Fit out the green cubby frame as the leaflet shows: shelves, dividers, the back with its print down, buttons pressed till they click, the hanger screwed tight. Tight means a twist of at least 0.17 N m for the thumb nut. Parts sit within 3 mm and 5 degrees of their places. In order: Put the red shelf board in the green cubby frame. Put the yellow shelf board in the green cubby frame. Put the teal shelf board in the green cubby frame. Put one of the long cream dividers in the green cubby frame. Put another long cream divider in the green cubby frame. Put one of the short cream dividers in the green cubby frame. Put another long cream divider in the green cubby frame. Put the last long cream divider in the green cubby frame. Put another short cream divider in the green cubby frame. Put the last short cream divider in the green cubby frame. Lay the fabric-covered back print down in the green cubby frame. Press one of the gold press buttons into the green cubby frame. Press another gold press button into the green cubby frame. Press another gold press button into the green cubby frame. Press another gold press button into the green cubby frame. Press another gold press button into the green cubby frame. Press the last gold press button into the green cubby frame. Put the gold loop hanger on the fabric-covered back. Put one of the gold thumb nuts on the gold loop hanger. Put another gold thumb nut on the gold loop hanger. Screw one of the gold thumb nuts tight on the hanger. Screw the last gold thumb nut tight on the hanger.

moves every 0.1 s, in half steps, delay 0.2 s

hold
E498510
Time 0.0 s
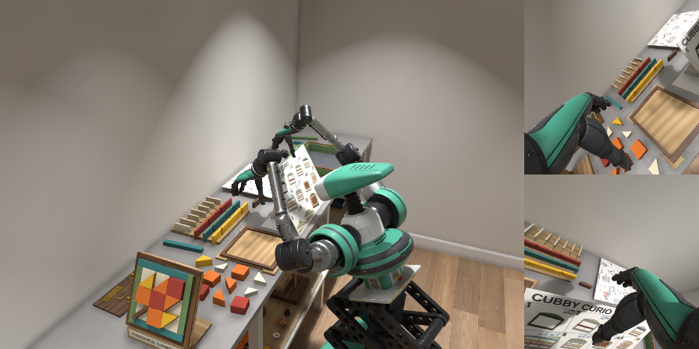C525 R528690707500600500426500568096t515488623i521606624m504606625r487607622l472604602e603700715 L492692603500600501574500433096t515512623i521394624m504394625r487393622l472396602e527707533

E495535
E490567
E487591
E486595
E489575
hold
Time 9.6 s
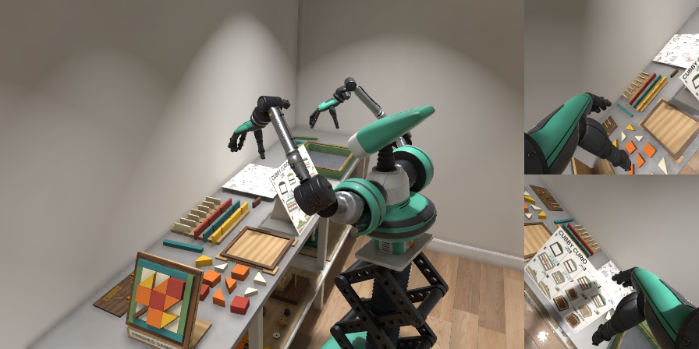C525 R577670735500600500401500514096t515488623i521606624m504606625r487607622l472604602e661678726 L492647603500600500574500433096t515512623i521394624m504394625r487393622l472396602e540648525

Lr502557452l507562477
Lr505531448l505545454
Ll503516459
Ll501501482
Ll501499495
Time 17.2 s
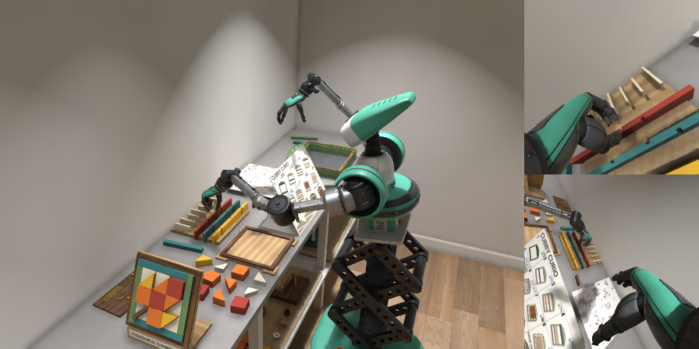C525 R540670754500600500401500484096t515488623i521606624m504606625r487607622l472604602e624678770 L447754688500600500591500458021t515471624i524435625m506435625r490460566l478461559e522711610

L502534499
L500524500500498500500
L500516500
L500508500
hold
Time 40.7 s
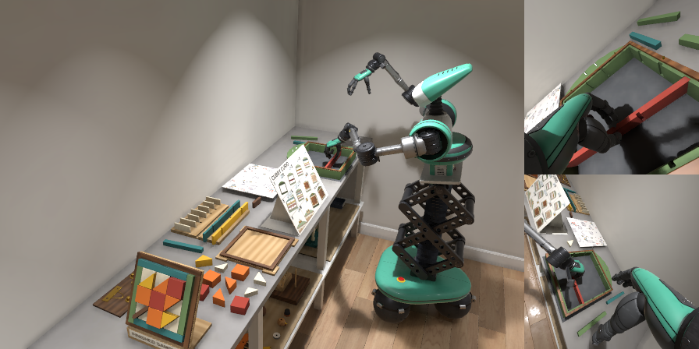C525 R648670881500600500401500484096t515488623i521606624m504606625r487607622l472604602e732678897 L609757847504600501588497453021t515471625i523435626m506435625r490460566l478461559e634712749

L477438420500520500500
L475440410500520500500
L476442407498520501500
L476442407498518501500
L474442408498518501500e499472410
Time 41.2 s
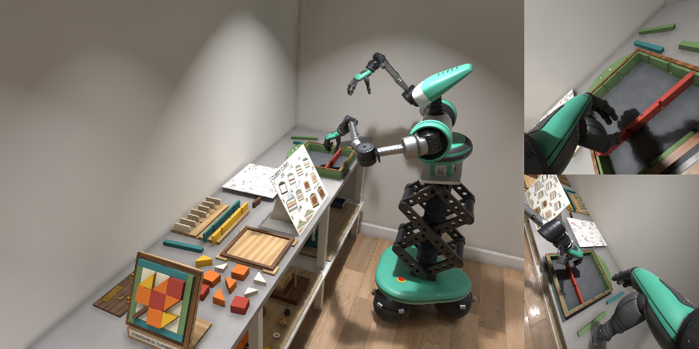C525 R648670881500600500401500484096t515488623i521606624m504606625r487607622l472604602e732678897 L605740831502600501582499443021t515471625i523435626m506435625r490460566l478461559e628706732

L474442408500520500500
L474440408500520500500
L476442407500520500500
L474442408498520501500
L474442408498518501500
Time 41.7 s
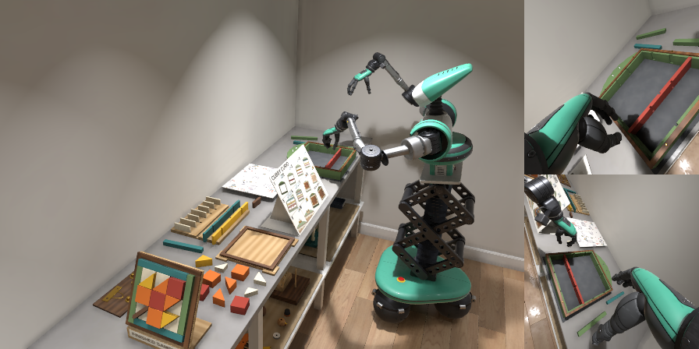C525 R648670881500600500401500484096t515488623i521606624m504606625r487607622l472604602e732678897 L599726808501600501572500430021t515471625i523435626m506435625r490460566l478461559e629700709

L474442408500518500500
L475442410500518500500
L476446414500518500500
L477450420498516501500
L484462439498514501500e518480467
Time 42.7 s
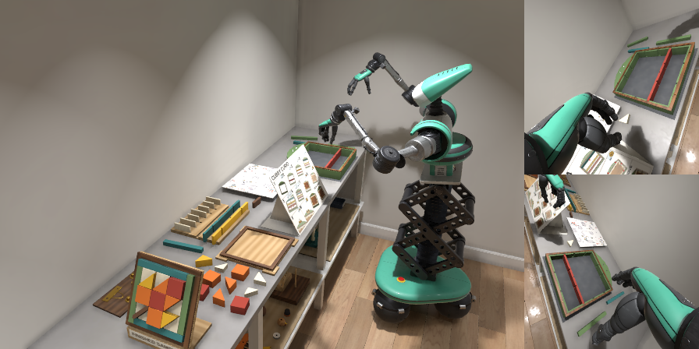C525 R648670881500600500401500484096t515488623i521606624m504606625r487607622l472604602e732678897 L589702771499600500551501414021t515471625i523435626m506435625r490460566l478461559e638692685

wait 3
L501500502
hold
L501500502
hold
hold
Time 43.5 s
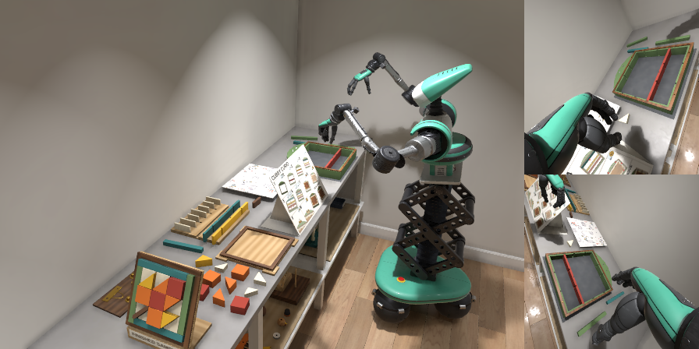C525 R648670881500600500401500484096t515488623i521606624m504606625r487607622l472604602e732678897 L589702771500600500551500414021t515471625i523435626m506435625r490460566l478461559e638692685

hold
R502496499 L502496499
R502484499e494496496 L502484499501500502500e502498504
R504468498501500502500e488486494 L502468499e502488508
R504456498e489474490 L502454499e503476512
R504450498e488466488 L504450498e502470514
R502438499e485456487 L502438499e503462516
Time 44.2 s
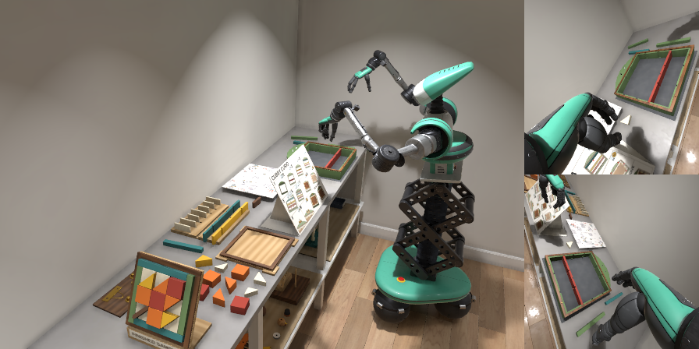C525 R649665881499600500401499484096t515488623i521606624m504606625r487607622l472604602e730677896 L589698772499600500551501414021t515471625i523435626m506435625r490460566l478461559e638691686

R500444500e488454488 L500444500e504460513
R500452500e495456489 L500452500e504460509
R500460500e498462492 L500460500e505464506
R498460501e497464493 L500460500e505464506
R498458501e496462491 L498458501e503464507
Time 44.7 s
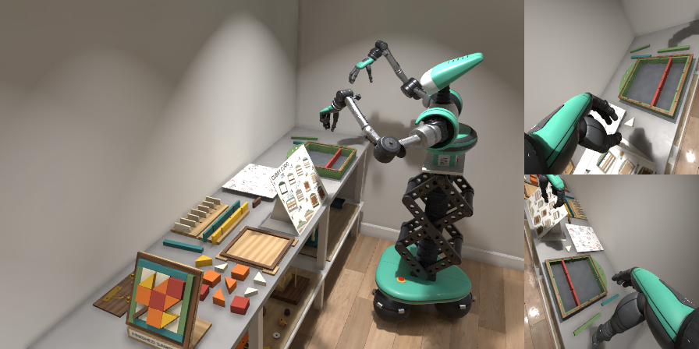C525 R649651880500600500401500484096t515488623i521606624m504606625r487607622l472604602e727667893 L589684771499600500551501414021t515471625i523435626m506435625r490460566l478461559e639681689

R500462500e498464492 L500464500e505466506
R500462500e498464492 L500462500e505466506
R499458498e496460491 L500456500e506462508
R500456500e494458492 L500454500e504460509
R498454501e494458492 L500454500e504460509
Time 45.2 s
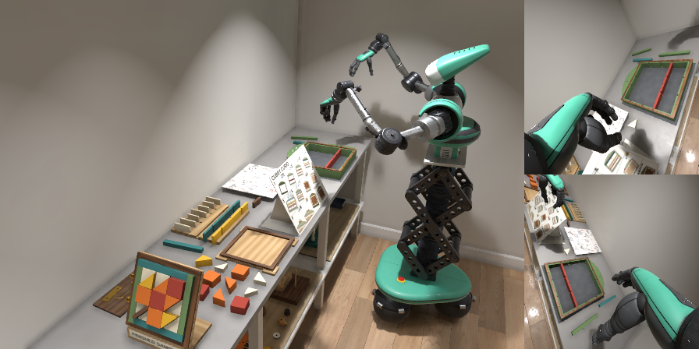C525 R649641880499600500401499484096t515488623i521606624m504606625r487607622l472604602e727657891 L589674771499600500551501414021t515471625i523435626m506435625r490460566l478461559e640672691

R498458501e494460492 L498458501e504462509
R498466501e497466493 L498466501e505466506
R498478501e496478495 L498478501e505478506
Re493494495 L500492500e503498505
R500500500499500498500 L500500500
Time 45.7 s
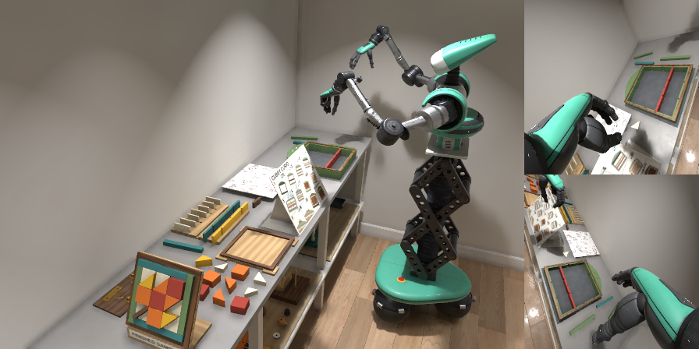C525 R649631881500600500401500484096t515488623i521606624m504606625r487607622l472604602e725647889 L589664771499600500551501414021t515471625i523435626m506435625r490460566l478461559e641663693

L500502500499500498500
hold
hold
hold
B500501500
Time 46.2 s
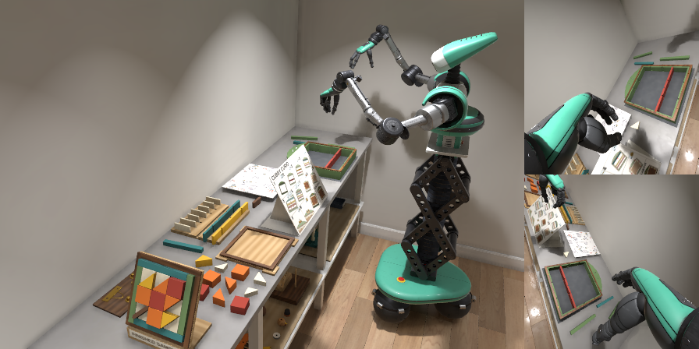C525 R648631881500600500401500484096t515488623i521606624m504606625r487607622l472604602e724647889 L589664772500600500551500414021t515471625i523435626m506435625r490460566l478461559e641662695

B502506500
B504513500
B506521500
B508527500
B510534500
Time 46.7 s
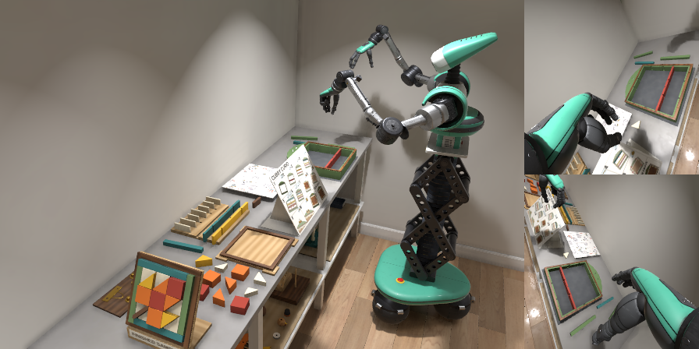C525 R647631879500600499401500484096t515488623i521606624m504606625r487607622l472604602e723646887 L587663770499600500551500414021t515471625i523435626m506435625r490460566l478461559e639662693

B512541500
B514547500
B516552500
B517557500
B518562499
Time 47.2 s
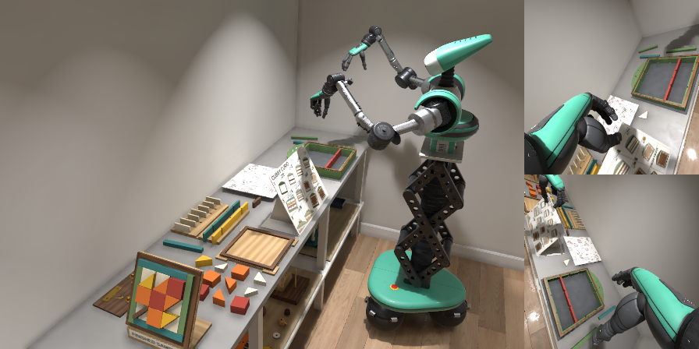C525 R633631863500600500401500484096t515488623i521606624m504606625r487607622l472604602e710646873 L573663754500600500551500414021t515471625i523435626m506435625r490460566l478461559e627662678

B519566499
B520570500
B521572500
B522573500
B522574500
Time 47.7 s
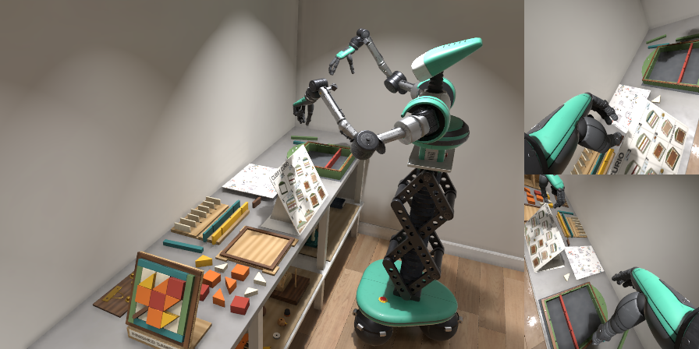C525 R610631837500600500401500484096t515488623i521606624m504606625r487607622l472604602e688646848 L550663728500600500551500414021t515471625i523435626m506435625r490460566l478461559e605662654

B522575500
R500498500 B522574500
B522572500
B521571500
B520568499
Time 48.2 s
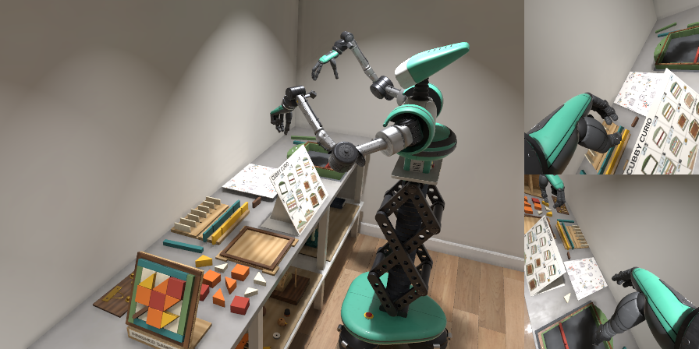C525 R584631808500600500401500484096t515488623i521606624m504606625r487607622l472604602e662646819 L524664699500600500551500414021t515471625i523435626m506435625r490460566l478461559e579662625

B519565500
B518561500
B517557500
B515551500
B513545500
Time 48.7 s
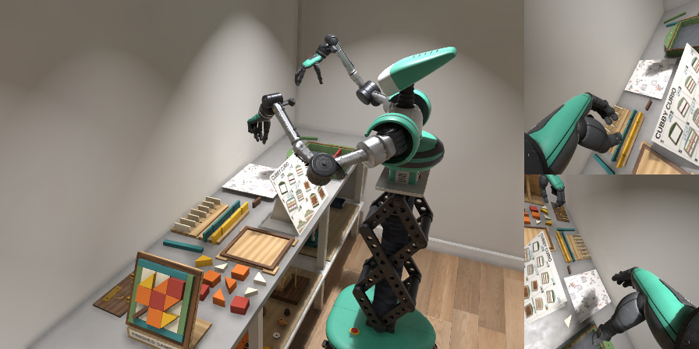C525 R561631782500600500401500484096t515488623i521606624m504606625r487607622l472604602e639646792 L501664673500600500551500414021t515471625i523435626m506435625r490460566l478461559e555662598

B511539500
B510532500
B508525500
B506518500
B503512500
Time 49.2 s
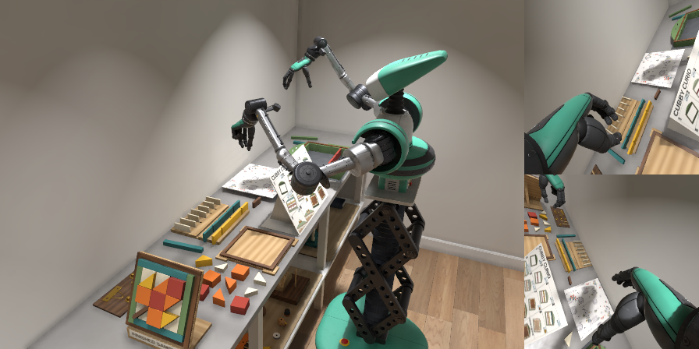C525 R546630766501600500401501484096t515488623i521606624m504606625r487607622l472604602e624646775 L487664657500600500551500414021t515471625i523435626m506435625r490460566l478461559e540662581

hold
hold
hold
hold
hold
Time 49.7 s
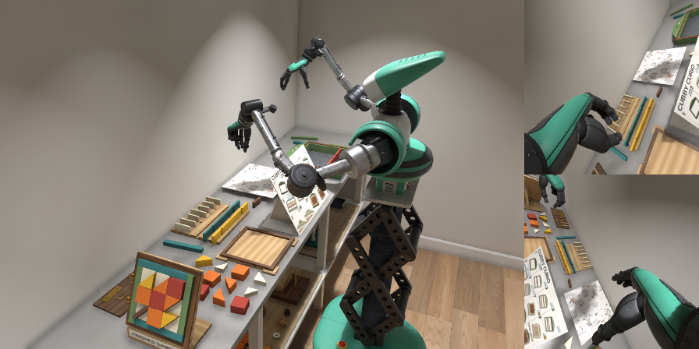C525 R544630763500600500401500484096t515488623i521606624m504606625r487607622l472604602e620646771 L484664654500600500551500414021t515471625i523435626m506435625r490460566l478461559e536662577

hold
hold
hold
hold
L498512505500498500500
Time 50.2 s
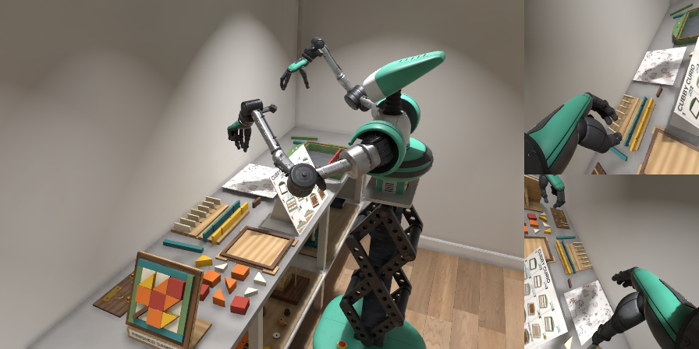C525 R544631763500600500401500484096t515488623i521606624m504606625r487607622l472604602e620646771 L484664654500600500551500414021t515471625i523435626m506435625r490460566l478461559e536662577

L494530510500494500500
L488558517500488500500
L484578523500482500500
L483594528500480500500
L482598531500478500500
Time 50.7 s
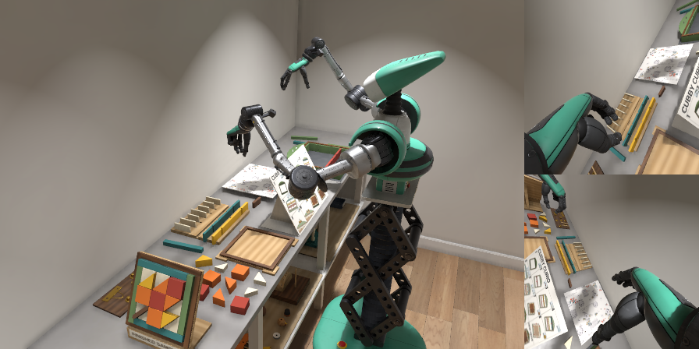C525 R544630763500600500401500484096t515488623i521606624m504606625r487607622l472604602e620646771 L483672656500600500555500417021t515471625i523435626m506435625r490460566l478461559e537665577

L480602532500478500500
L480604532501476502500
L480604532501476502500
L480604532500476500500
L480602532500478500500
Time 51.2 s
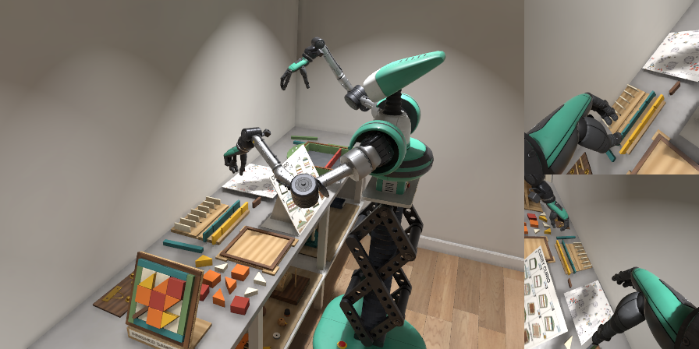C525 R544631763500600500401500484096t515488623i521606624m504606625r487607622l472604602e620646771 L478697664500600500571500429021t515471625i523435626m506435625r490460566l478461559e539674580

L480602532501478502500
L480604532501478502500
L480604532501476502500e507530543
L479604530500474500500
L478600528500474500500
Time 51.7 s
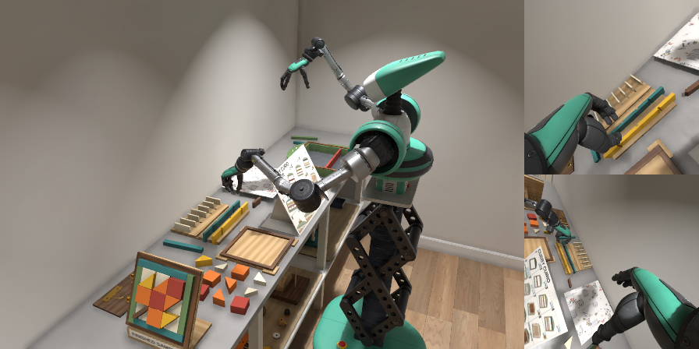C525 R544630763500600500401500484096t515488623i521606624m504606625r487607622l472604602e620646771 L472724672501600500583499444021t515471625i523435626m506435625r490460566l478461559e541683588

L484596523501482502500
L488586517499490503500
L494564510
L497540504
L499518498
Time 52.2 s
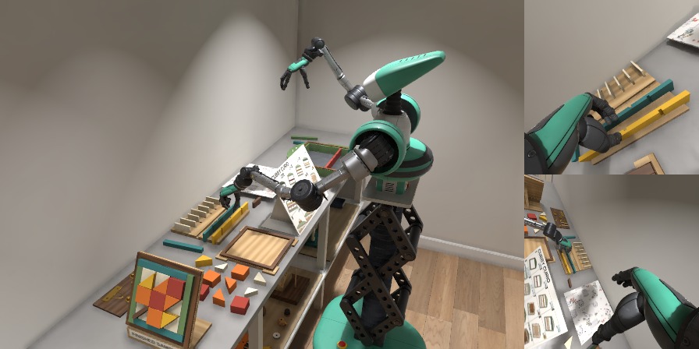C525 R544631763500600500401500484096t515488623i521606624m504606625r487607622l472604602e620646771 L468748678501600500590499457021t515471625i523435626m506435625r490460566l478461559e544690601

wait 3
L500500500
hold
L498500501
hold
hold
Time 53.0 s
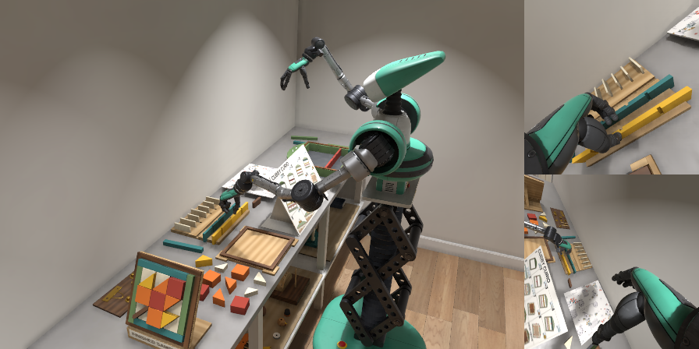C525 R544631763500600500401500484096t515488623i521606624m504606625r487607622l472604602e620646771 L468751678500600500591500458021t515471625i523435626m506435625r490460566l478461559e544691603

hold
L501506497
L501516497
L501530497502498499500
L500536500
L499538498
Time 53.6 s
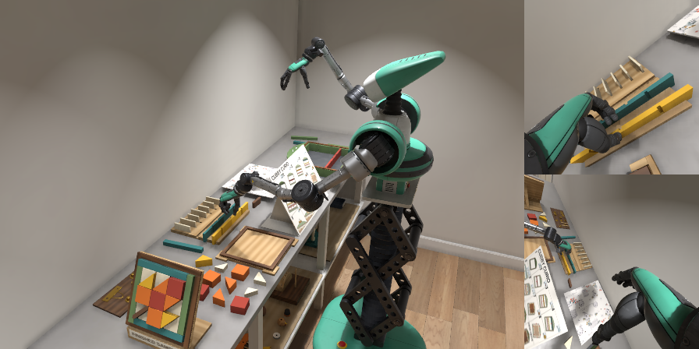C525 R544630763500600500401500484096t515488623i521606624m504606625r487607622l472604602e620646771 L468753678500600500591500458021t515471625i523435626m506435625r490460566l478461559e545691603

L500532500
L500524500
L500514500
L500508500
hold
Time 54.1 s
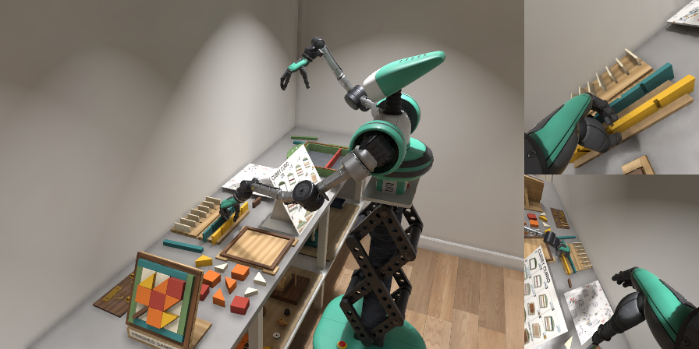C525 R544631763500600500401500484096t515488623i521606624m504606625r487607622l472604602e620646771 L468762678501600500591500458021t515471625i523435626m506435625r490460566l478461559e546693606

hold
Lt500495500i500503500m500503500
Lt500493500i500506500m500505500
Lt500493500m500505500
Lt500494500i500506500m500505500
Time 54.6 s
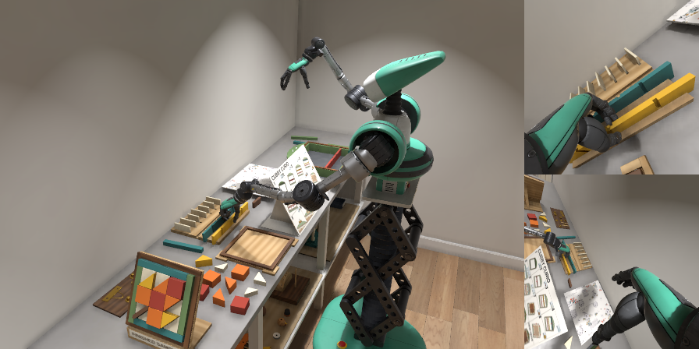C525 R544630763500600500401500484096t515488623i521606624m504606625r487607622l472604602e620646771 L468762678500600500591500458017t515469625i523437626m506437625r490460566l478461559e546693607

Lt500494500i500506500m500505500
Lt500497499i500502500m500501500
Lt500492497i500502499m500502499r500500499
Lt501488496i499504498m500503498r500500497l501500497
Lm500504498
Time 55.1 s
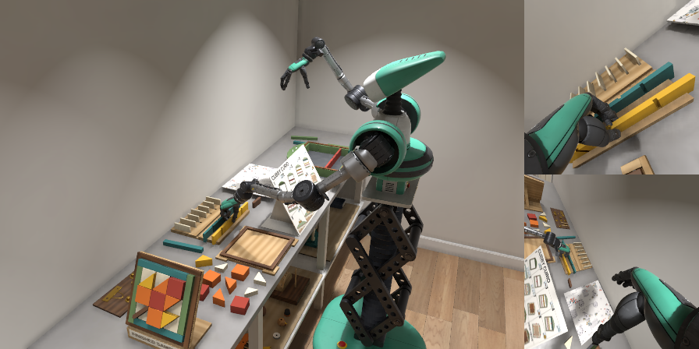C525 R544630763500600500401500484096t515488623i521606624m504606625r487607622l472604602e620646771 L468762678500600500591500458008t515465626i524442626m506441626r490460566l478461559e546693607

Lt501490497i499505498r500500497
Lr500500497l501499497
Lr500500497
hold
Lr500500497l500500498
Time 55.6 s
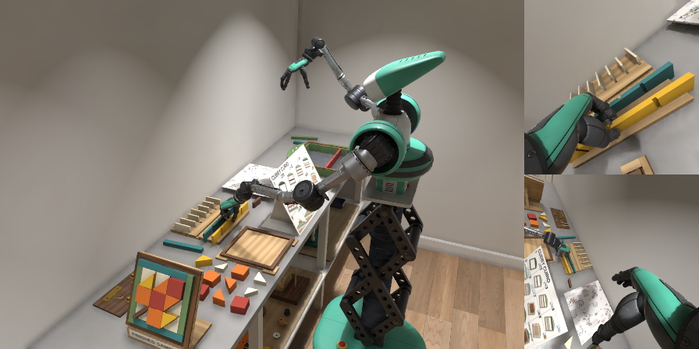C525 R544630763500600500401500484096t515488623i521606624m504606625r487607622l472604602e620646771 L468762678500600500591500458007t515463625i524442626m507441626r490460561l479461555e546693607

R505502493500498500500 L500496500
R514504482500496500500e520498508 L500490500
R526510463500490500500e544494517 L500476500r499499498l500499499
R543518442500484500500e553502519 L502456499
R556524422500478500500e550514516 L502434499
R562524412500476500500e537522511 L501412497r500499499l500499499
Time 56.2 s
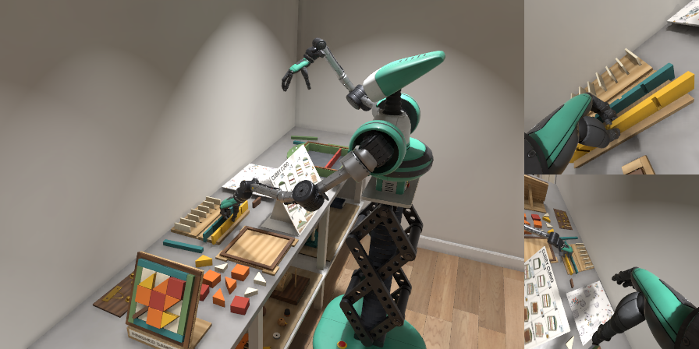C525 R546632760500600500402500481096t515488623i521606624m504606625r487607622l472604602e624646772 L468760678501600500591500458007t515463625i524442626m507441626r490460558l479460552e546693606

R562526412497476499500e533524509 L503402496500506500500e481476465
R559526416497476499500 L502392490500514500500
R550518429497480499500 L502384486500524500500m499505498r500498499
R537518449499486498500 L508386480500532500500
R523508469499490498500 L510382480500536500500
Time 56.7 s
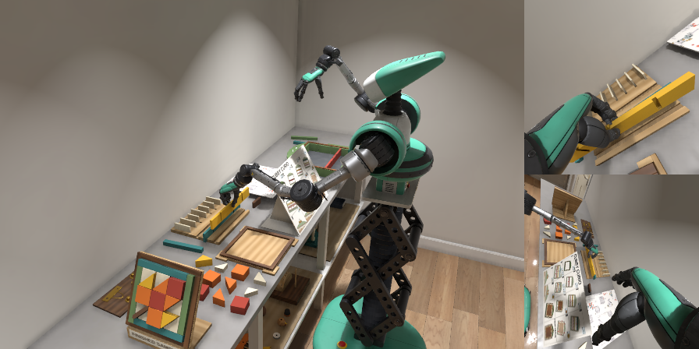C525 R561638739499600500408499462096t515488623i521606624m504606625r487607622l472604602e634650775 L468739677500600501589501455007t515463625i524442626m507441626r490459556l478458551e542688598

R509504487 L509382478499538498500
L507382479499538498500
L507384479499538498500
L511386477500538500500
R502498499 L516390474500538500500
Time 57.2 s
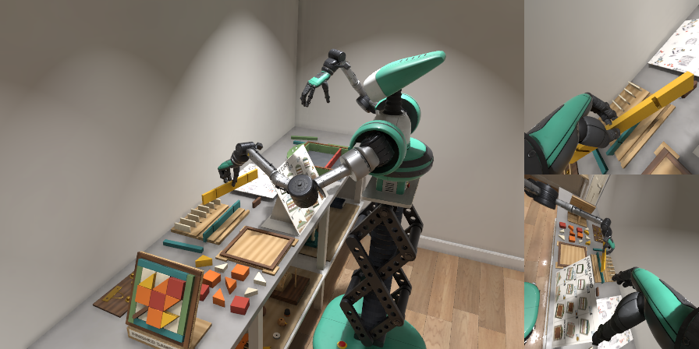C525 R566640732500600500411500455096t515488623i521606624m504606625r487607622l472604602e636652776 L470710672500600501572501431007t515463625i524442626m506441626r490457556l478458551e538679589

L526402467500538500500
L543420459499540498500e498468468
L557438452499540498500
L568448447499540498500
L573454445499542498500
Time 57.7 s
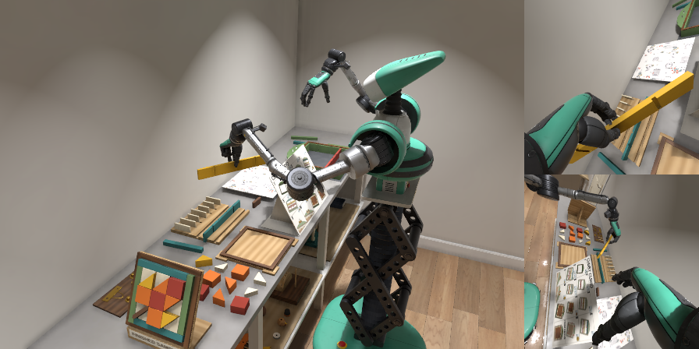C525 R566640732500600500411500455096t515488623i521606624m504606625r487607622l472604602e636652776 L476685665500600500546500411007t515463625i524442626m506441626r490457556l478458551e536669584

L573456445499542498500
L571456446499540498500
L569458449499540498500
L559466456501534497500
L542476468501524497500
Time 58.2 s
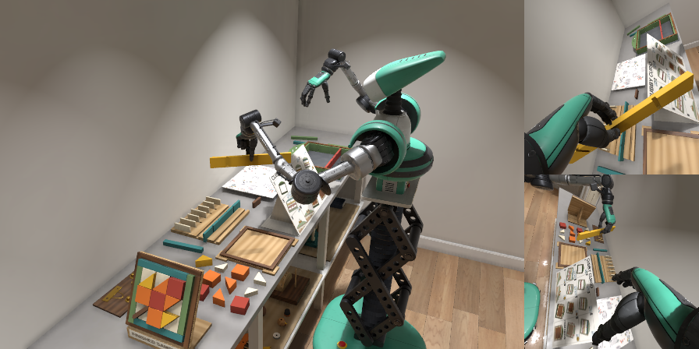C525 R566640732500600500411500455096t515488623i521606624m504606625r487607622l472604602e636651776 L494673652499600500512500401007t515463625i524442626m506441626r490457556l478458551e540666572

L524486480499514498500
hold
L502498499
hold
hold
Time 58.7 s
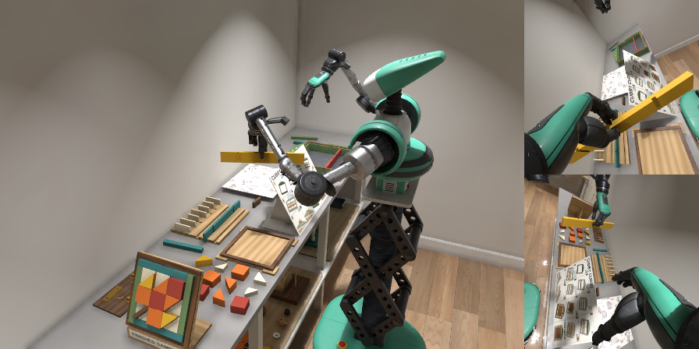C525 R566640732500600500411500455096t515488623i521606624m504606625r487607622l472604602e636651776 L503667645500600500494500400007t515463625i524442626m506441626r490457556l478458551e542665567

hold
B500495496
B500485489
B500473481
B500463475
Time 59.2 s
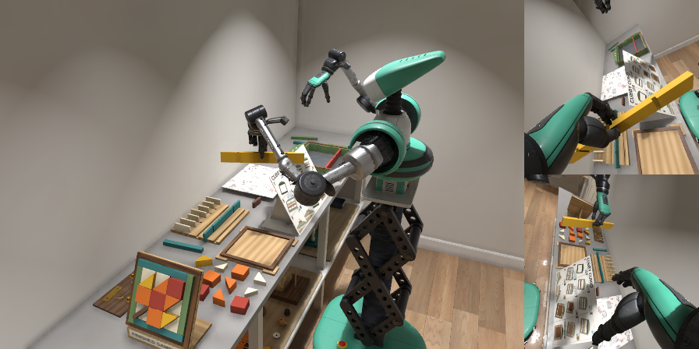C525 R567640732501600500410501456096t515488623i521606624m504606625r487607622l472604602e636651776 L503668646500600500493500400007t515463625i524442626m506441626r490457556l478458551e542665568

B499454468
B499448464
B499444461
B499443460
B498444460
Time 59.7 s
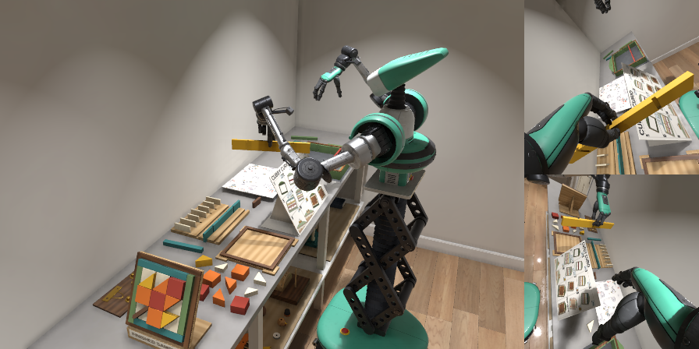C525 R586640759500600500406500465096t515488623i521606624m504606625r487607622l472604602e657651792 L514668679500600500483500401007t515463625i524442626m506441626r490457556l478458551e543665594

B499448463
B499454468
L499498496 B500462474
B500472481
B500484489
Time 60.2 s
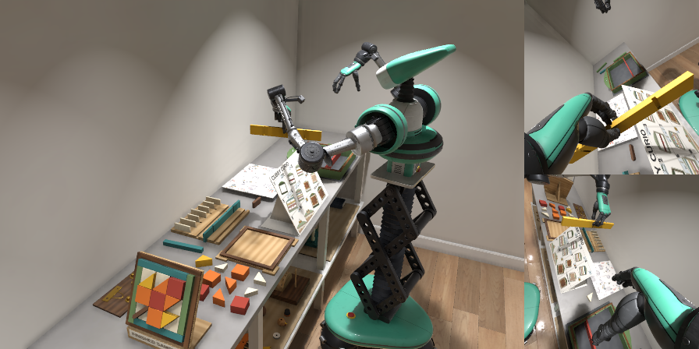C525 R613640787500600500403500478096t515488623i521606624m504606625r487607622l472604602e688651811 L531667718500600500470500404007t515463625i524442626m506441626r490457556l478458551e549665629

B500492494
B503488491
B507476482
B510462472
B512451464
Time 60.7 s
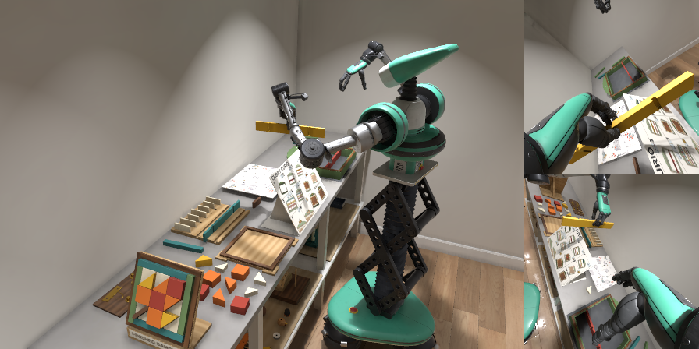C525 R620640793501600501402501482096t515488623i521606624m504606625r487607622l472604602e699652817 L535668727501600501466501406007t515463625i524442626m506441626r490457556l478458551e552665642

B514442458
B515438454
B515437453
B514440456
B513447461
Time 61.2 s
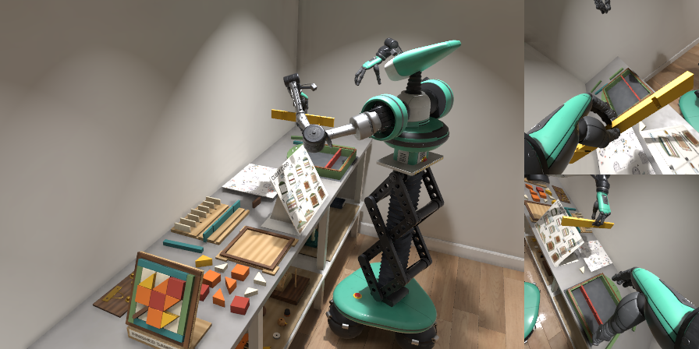C525 R648640825500600499400500496096t515488623i521606624m504606625r487607622l472604602e726651834 L555667771500600500454500411007t515463625i524442626m506441626r490457556l478458551e558665679

B511457467
B508469476
B505482487
B504490493
B508487490
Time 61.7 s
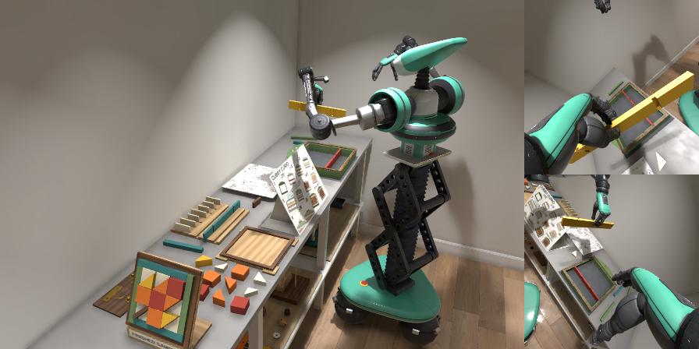C525 R675641846500600499400500507096t515488623i521606624m504606625r487607622l472604602e755651846 L576667803500600499444499417007t515463625i524442626m506441626r490457556l478458551e568665714

B514476480
B521464470
B526454462
B530446457
B531443454
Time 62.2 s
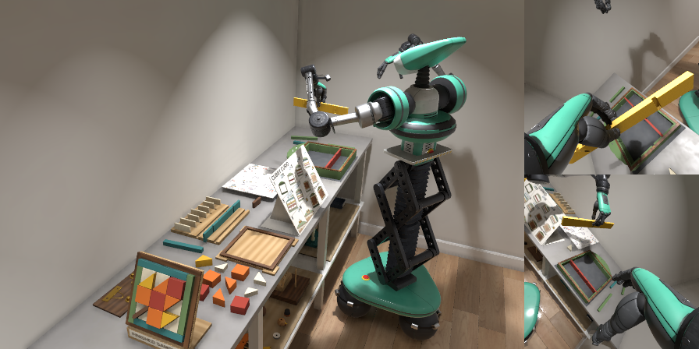C525 R685640855501600501401501514096t515488623i521606624m504606625r487607622l472604602e766651852 L584668820501600501438501421007t515463625i524442626m506441626r490457556l478458551e572665731

B531444454
B528448457
B525454462
B520463470
B515475479
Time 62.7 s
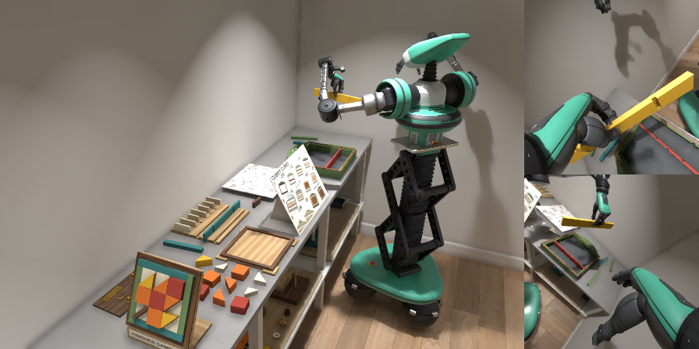C525 R719640884500600500404500529096t515488623i521606624m504606625r487607622l472604602e797651867 L614667864500600500427500432007t515463625i524442626m506441626r490457556l478458551e587665777

B507488490
hold
hold
hold
hold
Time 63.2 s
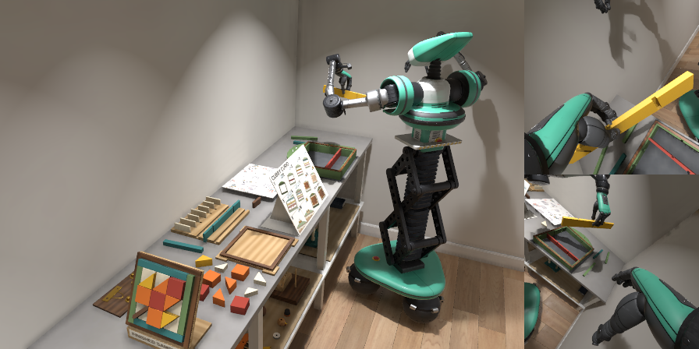C525 R731640891500600499406500534096t515488623i521606624m504606625r487607622l472604602e811652870 L625667877500600499423500436007t515463625i524442626m506441626r490457556l478458551e595665795

hold
hold
hold
hold
L492510491500504500500
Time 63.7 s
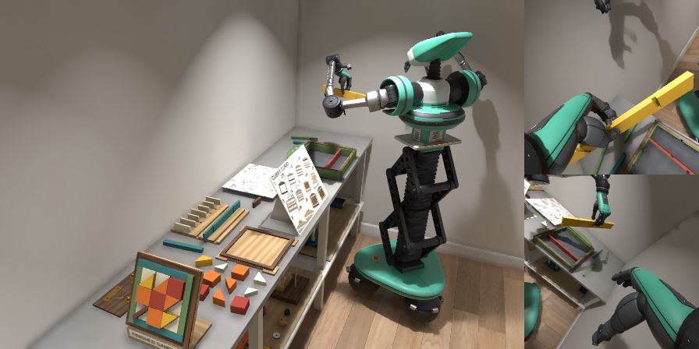C525 R731640891500600500406500534096t515488623i521606624m504606625r487607622l472604602e811651871 L625667877500600500423500436007t515463625i524442626m506441626r490457556l478458551e595665794

L490522491500512500500
L483544488500522500500
L475560481503530499500
L468574477503534499500
L465580472502536501500
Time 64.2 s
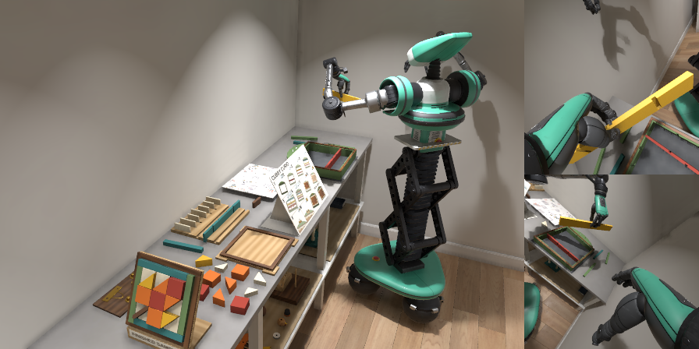C525 R731640891500600500406500534096t515488623i521606624m504606625r487607622l472604602e810651870 L622674874500600500417500444007t515463625i524442626m506441626r490457556l478458551e595666792

L465582472500538500500
L465580472500540500500
L466580474502540501500
L466580474502538501500
L466580474500538500500
